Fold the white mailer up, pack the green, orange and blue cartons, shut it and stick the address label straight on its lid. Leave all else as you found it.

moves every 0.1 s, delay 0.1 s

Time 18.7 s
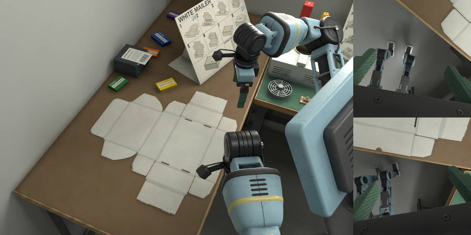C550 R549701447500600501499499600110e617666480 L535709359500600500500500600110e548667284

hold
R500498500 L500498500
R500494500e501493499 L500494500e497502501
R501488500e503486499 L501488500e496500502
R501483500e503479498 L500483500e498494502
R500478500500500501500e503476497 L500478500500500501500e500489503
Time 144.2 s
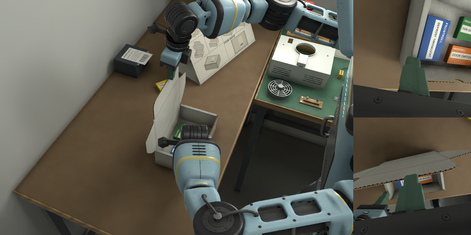C550 R494683447487599505537500593000e571639473 L509736402496596528536475590000e519662313

R519507493e508498518
R522512492
R520521493
R515532495
R507541498
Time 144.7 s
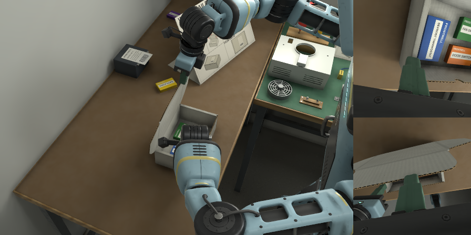C550 R505688443486599505537501593000e575640483 L509736402495596528536475590000e519662313

R499540501
R496531502
R495529502
R492528504e497512496 L500505499
R492525503e497509496
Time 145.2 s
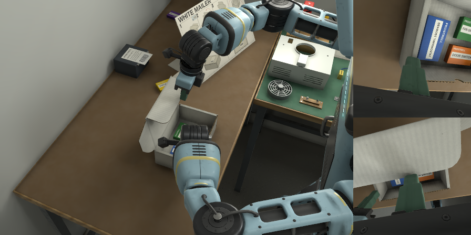C550 R504704443487599505536500593000e574648484 L509736402496596528536475590000e519662313

R506506498
R524487491499500499500
R536477489499500498500
R540481494499500497500
R533492516497500498500
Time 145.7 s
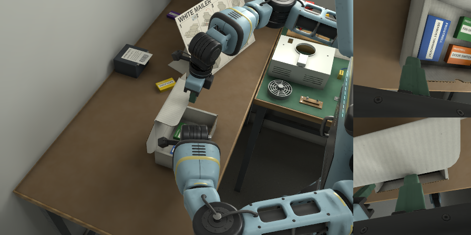C550 R516701440489599504536500593000e578646490 L509736402496596528536475590000e519662313

R524501538494500499500e530503540
R519506551493500498500e535506541
R516507552493500499500e536508537
R508510551493500499500
R499512551494500499500 L499502498
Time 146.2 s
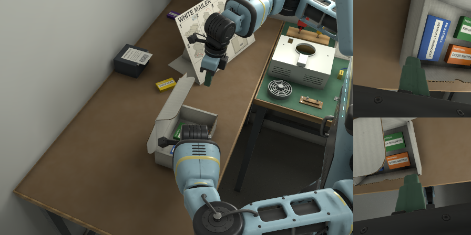C550 R525704464491599492536511592000e595650510 L509736402496596528536475590000e519662313

R488514550494499498500 L492486494498501498500
R479516546495499498500 L482468488496501497500
R469518534496500499500 L471462482496501497500
R462519523 L465470477495501496500
R472515511499500500500 L459476477494502495500
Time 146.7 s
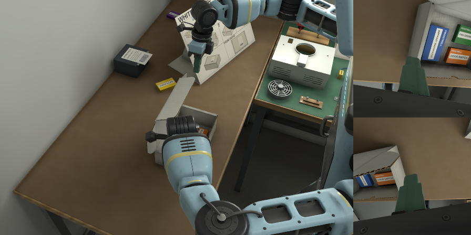C550 R513712486493598484536518592000e592657507 L498723395501598522536479591000e519656310

R488507503 L455476481494502494500
R498501501 L454481495495501496500e496490527
R500500500501500500500 L454486511
L465493514
L483499507
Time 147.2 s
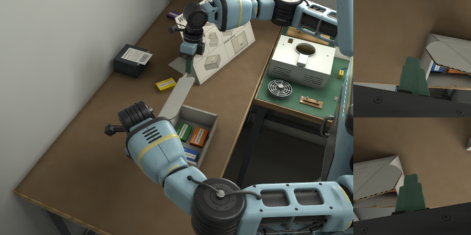C550 R510714487494598484536518592000e590657505 L476713393508598516537483591000e518652321

L496502501
hold
hold
hold
hold
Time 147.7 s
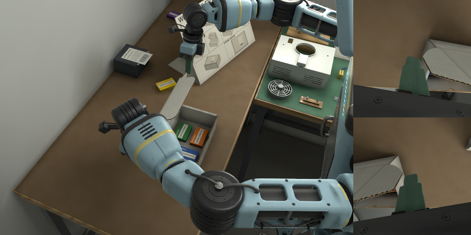C550 R510714487494598484536517592000e590657505 L474713394507599515537483591000e518652325

R500502501 L500501501
L501501501
hold
hold
R499500498 L501501501
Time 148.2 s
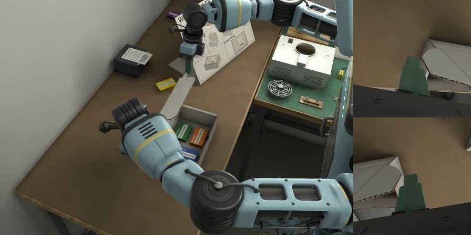C550 R510714487494598484536517592000e590658505 L474714394507599515537483591000e518652325

R496500492e495496495 L504501508
R493500487e492496492 L508500514
R494500490 L506500511
L502501504
hold
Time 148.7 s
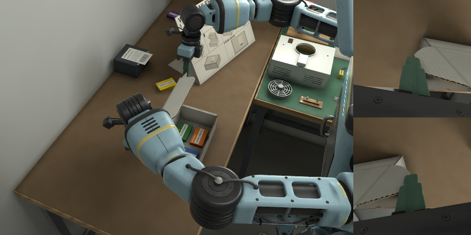C550 R508714483494599484536517592000e587656503 L476714398507599515537483591000e518652328

hold
R504501495499499498500 L506501501500501498500
R510501491498500495500 L513501499499500496500
R516501486498503490500 L521501499495497491500
R519502482498507485500 L526501499490493487500
R518501478498510481500 L528501503488490486500
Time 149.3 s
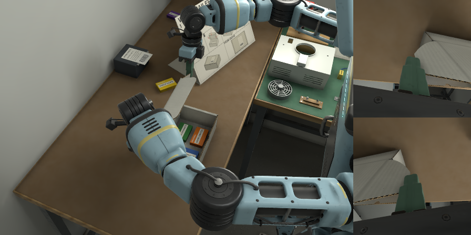C550 R513714480504599483541514590000e586656501 L482714397515598510533486593000e517652329

R515501476499513480500 L528501507487487486500
R511502474499514481500 L526502511488486486500
R507503472499514482500 L523503515488486486500
R501504472499513483500 L520504519489487487500
R497505474499511484500 L516505521490489488500
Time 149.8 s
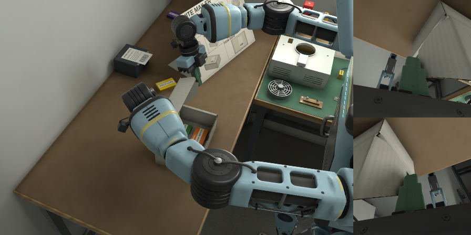C550 R519714469529593478561499579000e579658492 L494714401537593495510501599000e518654341

R497506483500507490500 L509507514493493493500
R498508492 L504508507
R499505498 L501505502
hold
hold
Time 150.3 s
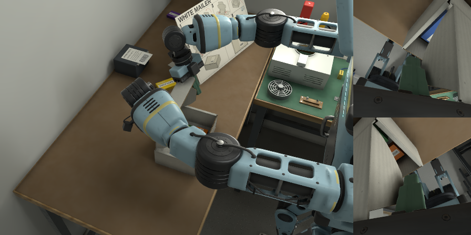C550 R518716462540588474569490572000e573661481 L498716406547588491500510600000e521657352

hold
R503507498502499504500 L503508500501501504500
R506511497504500509500e517497532 L507512498503501509500
R509513496505500512500 L510514497504500512500
R510515496506500514500 L510516496505500514500e494493466
